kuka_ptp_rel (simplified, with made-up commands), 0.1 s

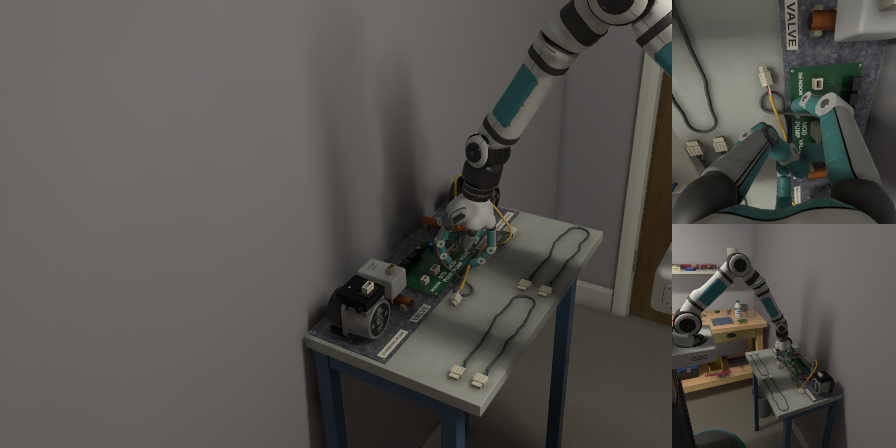R joints 1 38 112 23 21 36, 586 25 85, 17 14 -98, 53 -85 -3, 39, tips 0 28 100, 27 -9 147, 16 22 108, -16 22 108, -27 -9 146. Torso joints 805. Base. Camera -16 1241 1010, 52 -68 -52, -82 -56 -9

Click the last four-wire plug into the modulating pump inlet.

PTP_REL {A1 0.34, A2 0.98, A3 -1.75, A4 0.93, A5 3.51, A6 1.91}
GRIP(38.8)
